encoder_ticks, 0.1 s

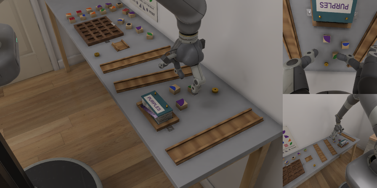R joints 26 54 16 80 -31 54 -117, 686 -171 102, 2 2 -100, -12 99 1, 57, tips 0 -50 175, 30 122 159, 0 30 160, -30 124 157. Torso joints 886. Camera 297 -844 723, 23 72 -66, 93 -36 -7
2346,2667,2231,2963,1697,2668,719,57,0,-50,175,30,122,159,0,30,160,-30,124,157,886

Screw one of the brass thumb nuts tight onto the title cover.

2334,2690,2229,2919,1692,2685,714,43,0,-38,160,30,125,157,0,27,160,-30,124,157,886
